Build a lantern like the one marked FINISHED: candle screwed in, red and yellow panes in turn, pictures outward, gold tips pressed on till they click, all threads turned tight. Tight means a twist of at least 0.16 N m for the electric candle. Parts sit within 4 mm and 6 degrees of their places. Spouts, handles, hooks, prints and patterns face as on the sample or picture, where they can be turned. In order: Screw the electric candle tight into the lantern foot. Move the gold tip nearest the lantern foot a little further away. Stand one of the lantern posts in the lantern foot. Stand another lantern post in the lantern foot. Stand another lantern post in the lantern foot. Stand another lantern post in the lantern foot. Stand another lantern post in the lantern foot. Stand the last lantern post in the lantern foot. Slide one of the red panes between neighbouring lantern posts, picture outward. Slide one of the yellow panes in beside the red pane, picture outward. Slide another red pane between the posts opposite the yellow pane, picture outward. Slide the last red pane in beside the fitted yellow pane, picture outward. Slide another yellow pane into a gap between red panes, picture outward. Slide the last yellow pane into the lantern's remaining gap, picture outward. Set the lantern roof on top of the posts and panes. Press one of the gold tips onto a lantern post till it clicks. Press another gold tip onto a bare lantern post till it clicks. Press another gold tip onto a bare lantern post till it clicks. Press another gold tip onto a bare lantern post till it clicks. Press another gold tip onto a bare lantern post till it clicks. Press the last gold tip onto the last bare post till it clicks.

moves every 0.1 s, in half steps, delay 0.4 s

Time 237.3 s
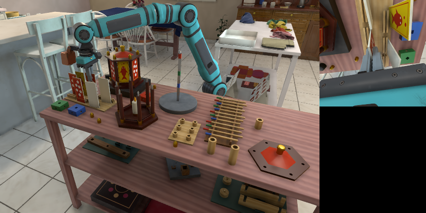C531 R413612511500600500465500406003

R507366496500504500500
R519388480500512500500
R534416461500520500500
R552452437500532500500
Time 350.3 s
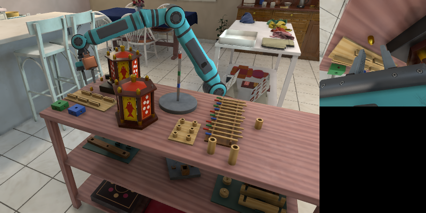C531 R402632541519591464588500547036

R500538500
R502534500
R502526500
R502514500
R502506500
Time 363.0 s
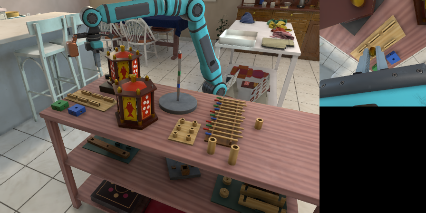C531 R424597517500600500553500415016

R605470408498508500500
R610468413498508500500
R614468419498508500500
R619472424
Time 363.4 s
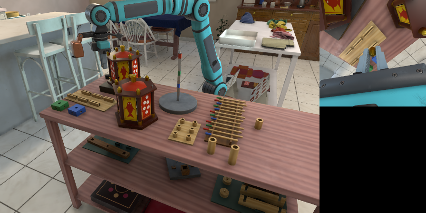C531 R438592498500600501549501413016

R622476429500506500500
R627480434500508500500
R629488437500508500500
R628502440499508498500
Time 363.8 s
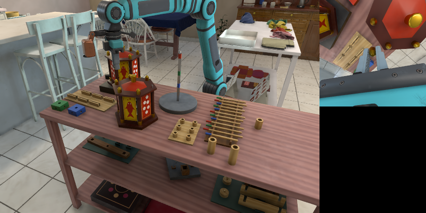C531 R453588485499600500546500411016

R622518445499506498500
R604538455499506498500
R575552469
R545552482500502500500
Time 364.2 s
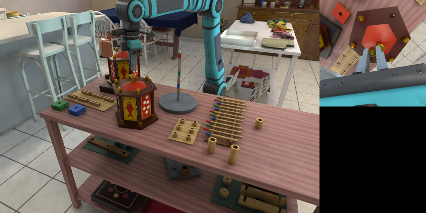C531 R476585473499600500542501409016

R520534493
hold
hold
hold
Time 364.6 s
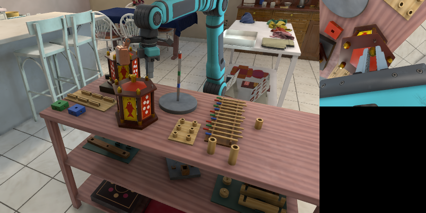C531 R492591465500600500539500408016

R502508500
R502520500
R501530502
R501532502
R501530502
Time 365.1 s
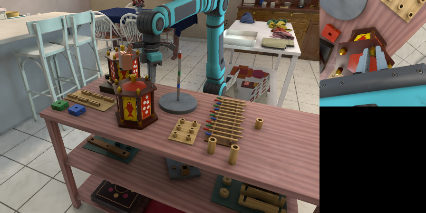C531 R493595465500600500539500408016

R502526500
R502522500
hold
hold
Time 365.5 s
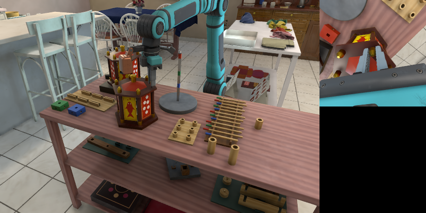C531 R493599465500600500539500408016

hold
R502504500
R502500500500500500516
R502498500
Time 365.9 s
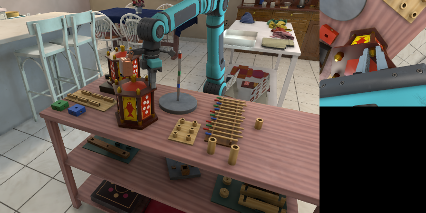C531 R493601465500600500539500408016

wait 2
R501492502
R501478502
R504458501
R509430504
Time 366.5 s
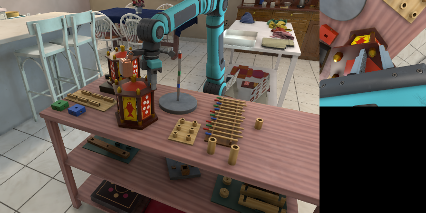C531 R493601465500600500539500408032

R519410507500500500540
R543402517500500500540
R568406525500500500540
R595422533500500500529
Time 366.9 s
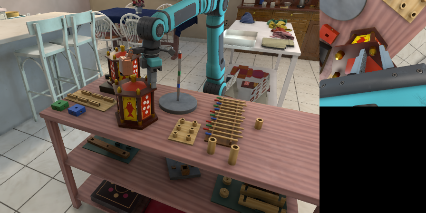C531 R493599465500600500539500408032

R608438539
R612458540
R606476538
R584500529
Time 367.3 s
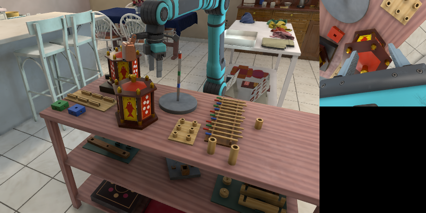C531 R498584467500600500539500408080

R557520520
R532524512
hold
hold
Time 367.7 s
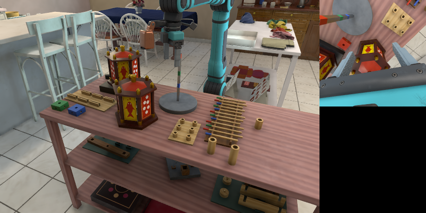C531 R516576473500600500539500408090

hold
hold
hold
hold
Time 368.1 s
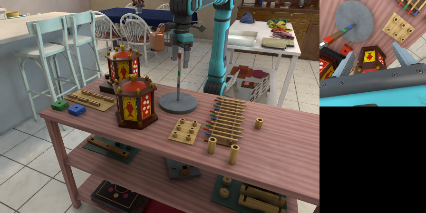C531 R523579475500600500539500408090

R500498502
hold
hold
hold
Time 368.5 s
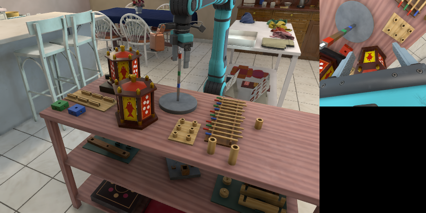C531 R523580476500600500539500408090

hold
hold
hold
hold
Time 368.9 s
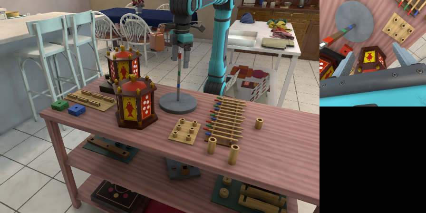C531 R523580476500600500539500408090

done
